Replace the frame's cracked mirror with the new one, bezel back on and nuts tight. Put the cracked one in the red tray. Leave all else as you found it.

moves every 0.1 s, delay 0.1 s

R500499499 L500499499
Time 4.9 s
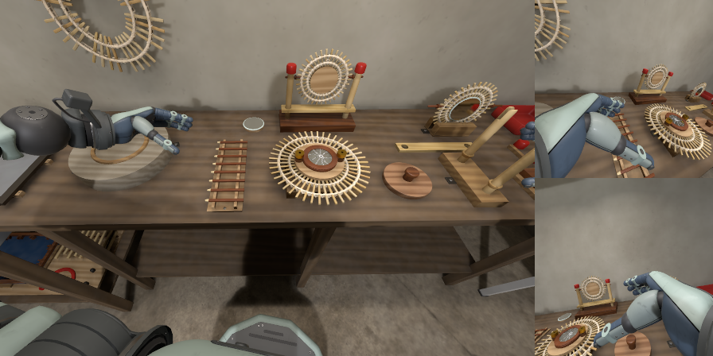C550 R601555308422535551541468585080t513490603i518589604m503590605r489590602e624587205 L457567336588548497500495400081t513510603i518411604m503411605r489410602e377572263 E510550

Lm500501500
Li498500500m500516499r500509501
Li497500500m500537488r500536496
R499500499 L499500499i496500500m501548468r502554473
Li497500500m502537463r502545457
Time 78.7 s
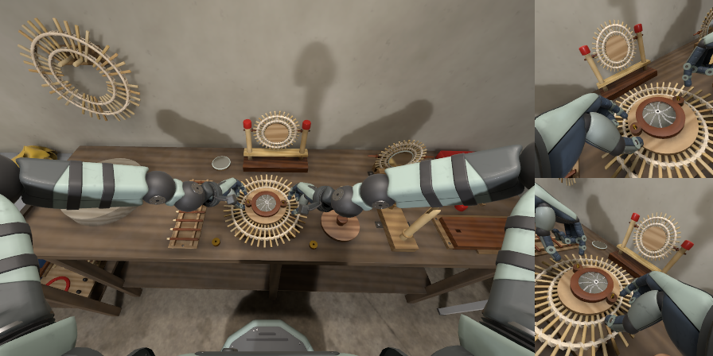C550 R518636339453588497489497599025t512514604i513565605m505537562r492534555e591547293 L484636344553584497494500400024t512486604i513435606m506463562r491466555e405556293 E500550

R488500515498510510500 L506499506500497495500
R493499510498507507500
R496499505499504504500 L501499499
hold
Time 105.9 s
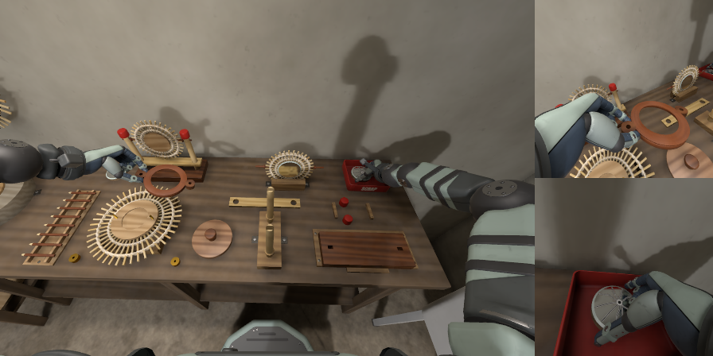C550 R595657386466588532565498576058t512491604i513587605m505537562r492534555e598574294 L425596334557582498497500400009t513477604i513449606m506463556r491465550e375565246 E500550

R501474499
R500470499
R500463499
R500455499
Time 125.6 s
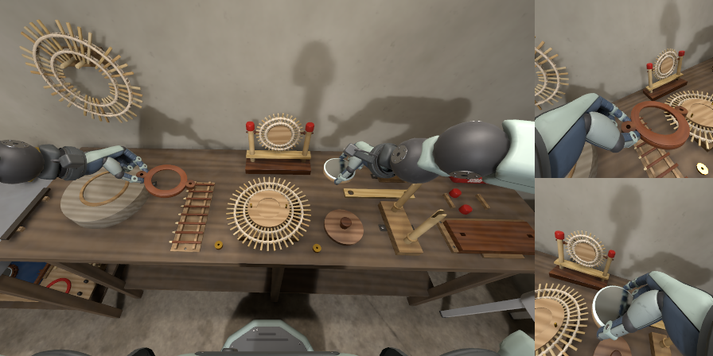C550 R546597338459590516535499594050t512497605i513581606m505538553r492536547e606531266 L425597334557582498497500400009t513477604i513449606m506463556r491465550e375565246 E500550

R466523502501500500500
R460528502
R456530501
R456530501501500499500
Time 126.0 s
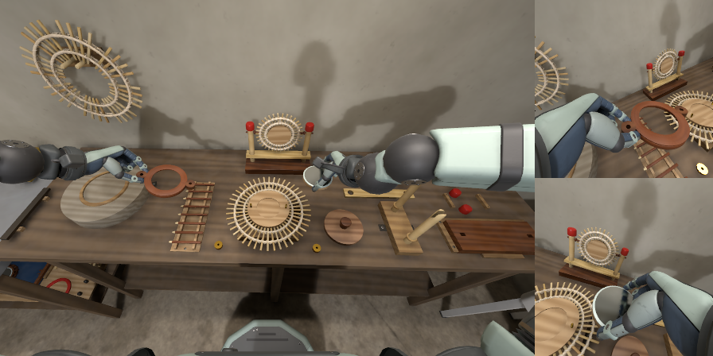C550 R532607340459590517535498594050t512497605i513581606m505538553r492536547e593528279 L425597334557582498497500400009t513477604i513449606m506463556r491465550e375565246 E500550

R457530502
R457530502e447516532
R459530501501500500500e450521527
R468529501
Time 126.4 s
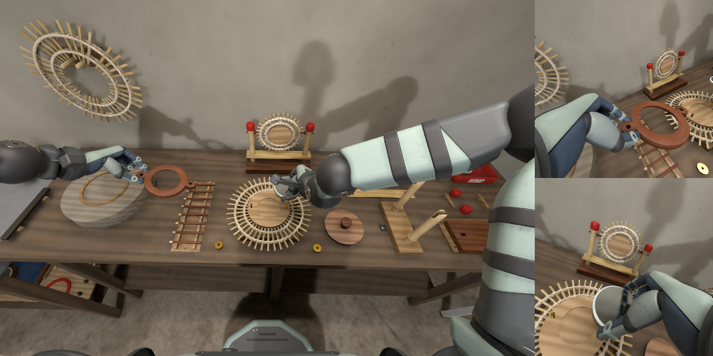C550 R511621341460590517535497594050t512497605i513581606m505538553r492536547e565534296 L426597334557582498497500400009t513477604i513449606m506463556r491465550e375566246 E500550

R479529501
R490529500
R498529499
R501523499
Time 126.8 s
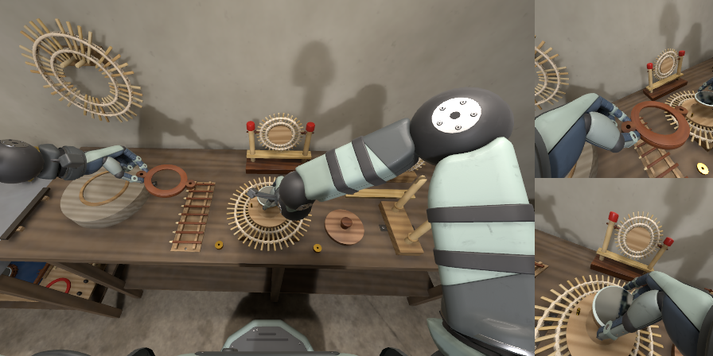C550 R503634342460590518535497594050t512497605i513581606m505538553r492536547e555543302 L426596334557582498497500400009t513477604i513449606m506463556r491465550e375565246 E500550

R501517498
R501511499
R501508498
R501504499
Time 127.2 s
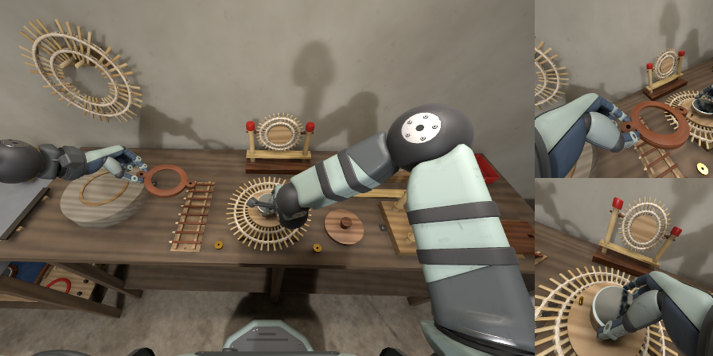C550 R503641342460590518535497594050t512497605i513581606m505538553r492536547e554546304 L426596334557582498497500400009t513477604i513449606m506463556r491465550e375565246 E500550

hold
hold
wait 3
R502499499
hold
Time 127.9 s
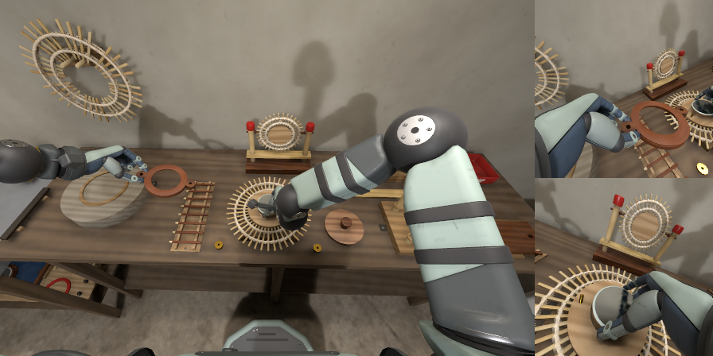C550 R503642342460590518535497594050t512497605i513581606m505538553r492536547e554547304 L426596334557582498497500400009t513477604i513449606m506463556r491465550e375565246 E500550

hold
hold
R501500499
R501503499
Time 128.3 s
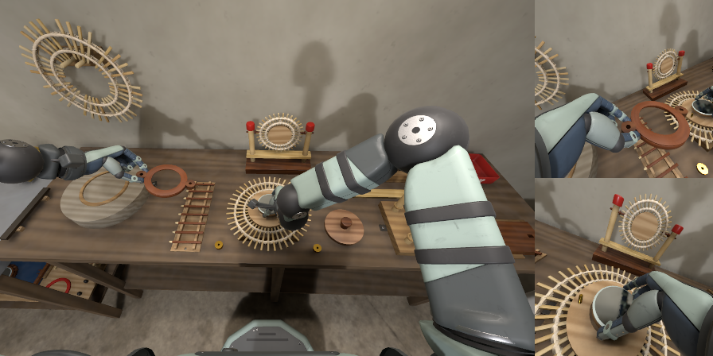C550 R503642342460590518535497594050t512497605i513581606m505538553r492536547e554547304 L426596334557582498497500400009t513477604i513449606m506463556r491465550e375565246 E500550

R501505500501500500500
R501505500
R501504500
R501504499
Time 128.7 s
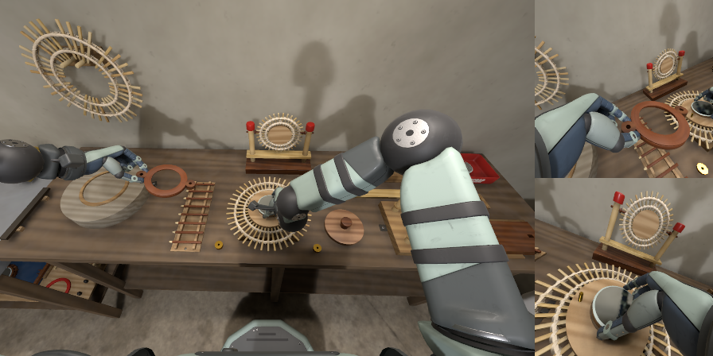C550 R503644342460590519535496594050t512497605i513581606m505538553r492536547e553549305 L426596334557582498497500400009t513477604i513449606m506463556r491465550e375565246 E500550

R501504499
R501503500500500501500
R501501501
R500501500
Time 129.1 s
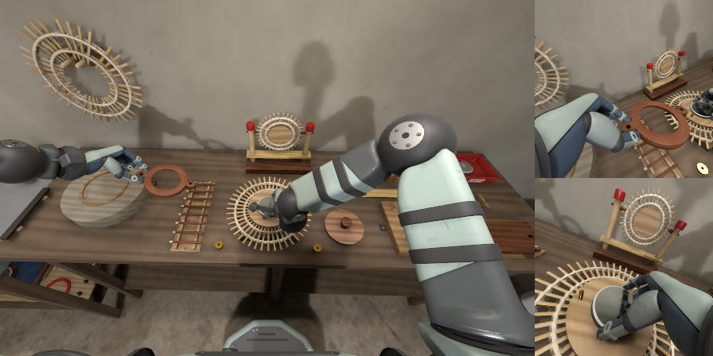C550 R503646343460590519535496594050t512496605i513581606m505538553r492536547e553550305 L426596334557582498497500400009t513477604i513449606m506463556r491465550e375565246 E500550

R499501499t500509501
R499501497
R500501496
R501501496
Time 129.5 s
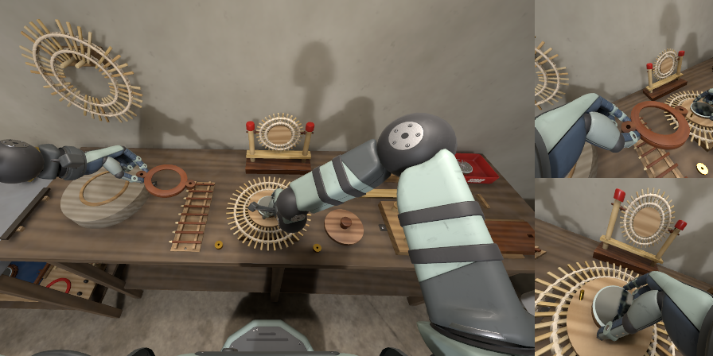C550 R503646342459589519535496594050t512497605i513581606m505538553r492536547e553551305 L426596334557582498497500400009t513477604i513449606m506463556r491465550e375565246 E500550

R502501497
R503501498
R504501499
R503501500t497507501
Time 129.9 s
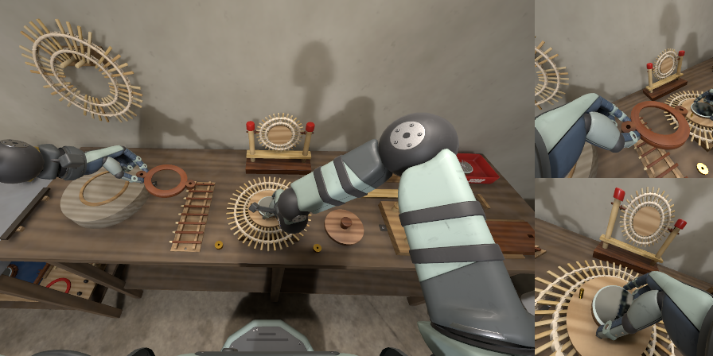C550 R504646342459589518535497594050t515497605i513581606m505538553r492536547e554550305 L426596334557582498497500400009t513477604i513449606m506463556r491465550e375565246 E500550

R502500501
R500500501
R499500501
R499500499
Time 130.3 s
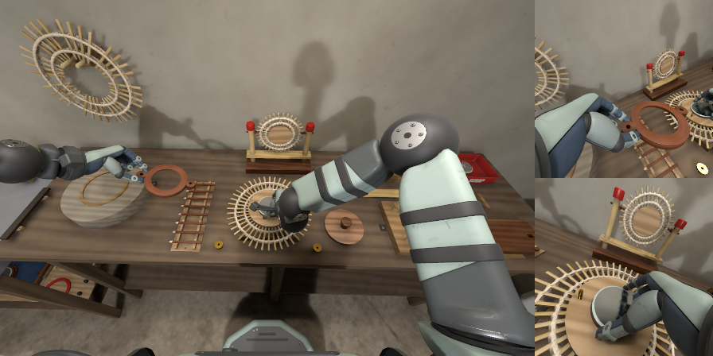C550 R503646343459590518535497594050t513496605i513580606m505538553r492536547e554550305 L426596334557582498497500400009t513477604i513449606m506463556r491465550e375565246 E500550

R500500497
hold
hold
hold
R501499499500500500500
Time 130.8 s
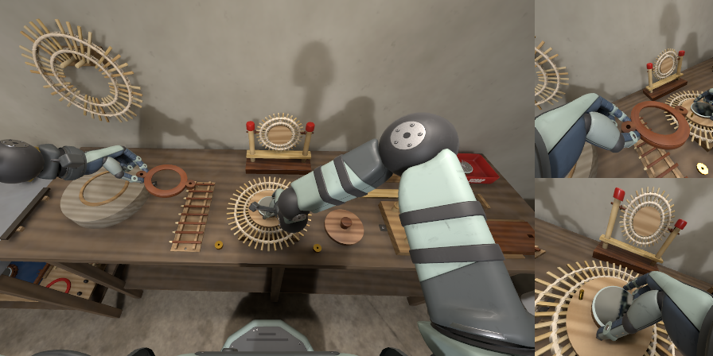C550 R503646342459589518535497594050t513496605i513580606m505538553r492536547e553550305 L426596334557582498497500400009t513477604i513449606m506463556r491465550e375565246 E500550

hold
hold
hold
Ri500494501
Rt500504501i501498501
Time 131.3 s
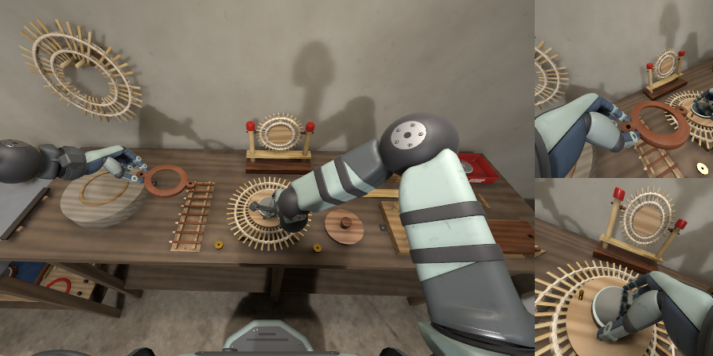C550 R503646342459590518535497594050t512497605i513581606m505538553r492536547e554550305 L426596334557582498497500400009t513477604i513449606m506463556r491465550e375565246 E500550

Rt500499500i500501500
hold
Rt500499500
Rt500499500i500501500
Rt500498500i500502500
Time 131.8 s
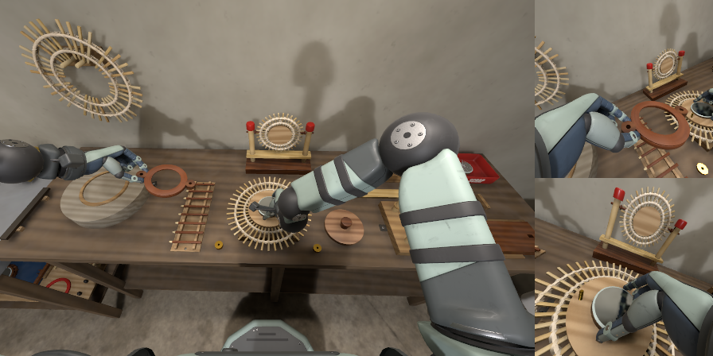C550 R503646342459590518535497594053t512494605i513582606m505538553r492536547e554550305 L426596334557582498497500400009t513477604i513449606m506463556r491465550e375565246 E500550

Ri500503499
Rt501500500i500501500
Rt500497499i500504499m500500501r500500501
Rt501497499i500505498m500499504r500499503
Rm500500505r500499504
Ri500503499m500500505r500499505
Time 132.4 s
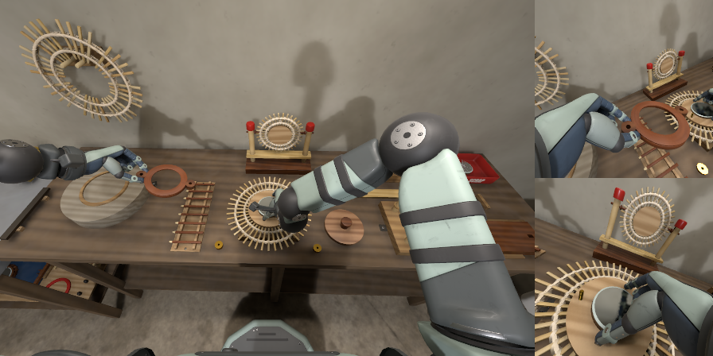C550 R503646342459590518535497594057t512491604i513585605m505537555r492535549e553550305 L426596334557582498497500400009t513477604i513449606m506463556r491465550e375565246 E500550

Rt500499500i500504499m500500505r500499505
Rt500499500m500499504r500499504
hold
hold
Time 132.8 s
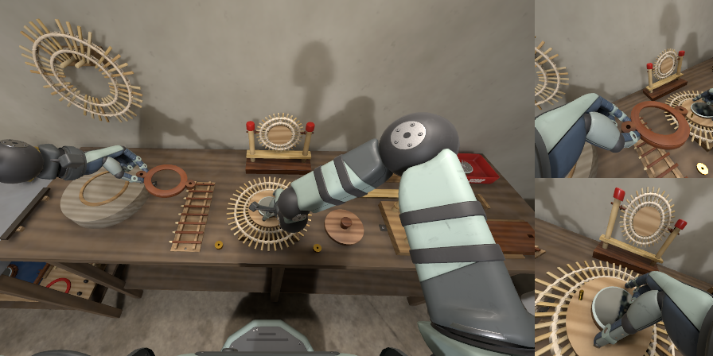C550 R503646342459590518535497594060t512490603i513588604m505536562r492534555e553550305 L426596334557582498497500400009t513477604i513449606m506463556r491465550e375565246 E500550

Rm500500501r500500501
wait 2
R501493499501500500500
R501485498501499499500
R503473497500497498500t500505501i500496501m500500499r500500499
R506465497500495498500t500501500i500499500m500500501r499500500
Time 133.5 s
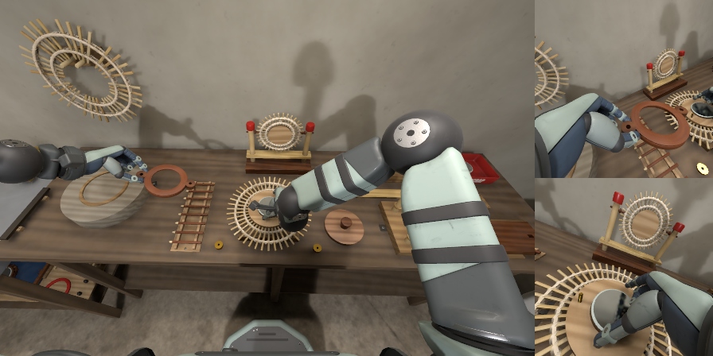C550 R503643342460590519534496594060t512490603i513589604m505537562r492534555e554548304 L426596334557582498497500400009t513477604i513449606m506463556r491465550e375565246 E500550

R511472496501490496500t500503501i500497501m500500501
R516485495501486494500t500503501i500497501m500500501r500500501 L503499499
R518493495501484492500t500504501 L510502500
R518496495500484492500 L518506502500500499500
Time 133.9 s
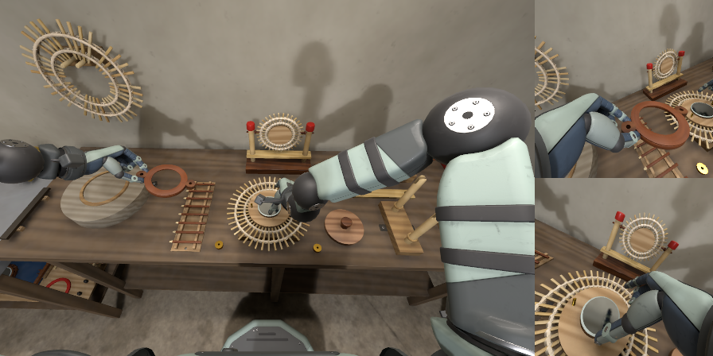C550 R508632341464592513518493598054t513494604i513584605m505537563r491534556e566538299 L426596334557582498497500400009t513477604i513449606m506463556r491465550e375565246 E500550

R518498494500484493500t500503500i500497500m500500499 L531512503500500497500
R518498494501484493500t500504501i500496501r500500499 L541516505500500496500
R518498494501483492500t500500499i500501500 L549518505501499495500
R518498494501483492500t500502499i500499499e527500490 L552519506501499495500t499494499i501507498
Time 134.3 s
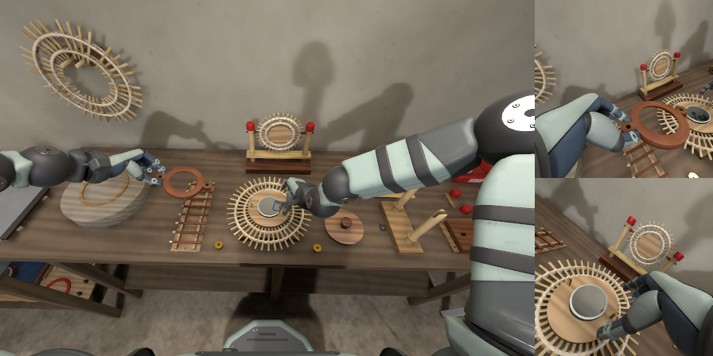C550 R515631339471595507497491600049t513497605i513581606m505537562r492534556e574536296 L437601336560580498497499400009t513477604i513449606m506463556r491465550e376562250 E500550

R517498494501484492500t500502499i500498499e525502490 L552520506500499495500t499492499i501509497m500499499r500499499
R517498494501484492500t500504500i500494499r500500501e522501490 L552520506500500495500i502510497m500499498r500499498
R517498494500484493500t500506500 L552520506501500495500t501490498i502510497
R518498494500484492500t500506500i500495500 L552520506501499494500t502488497i502511496m500500498r500499498
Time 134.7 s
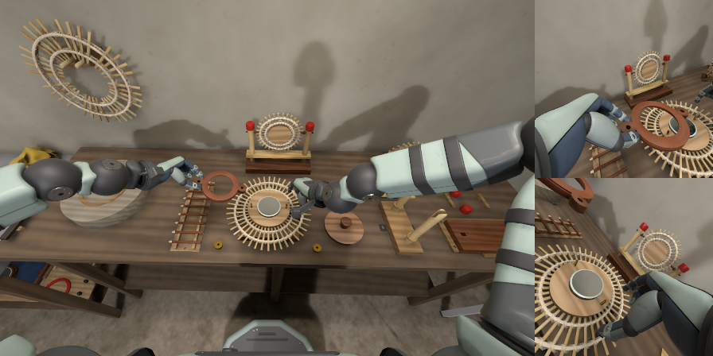C550 R522631336482598503472492596045t513500604i513578605m505537562r492534555e584536291 L459610339565576498498500400009t512477605i513449605m506463555r491465549e382555263 E500550

R518498494501483492500t500505500i500494500 L552521505500499494500
R517498494501483492500t500504500i500494500 L550520506500500495500i501511496
R516498494501485493500t500504500i500494500 L542522505501500496500e527512537
R514498495501487494500t500504500i500495500 L532524503501499497500e523519530
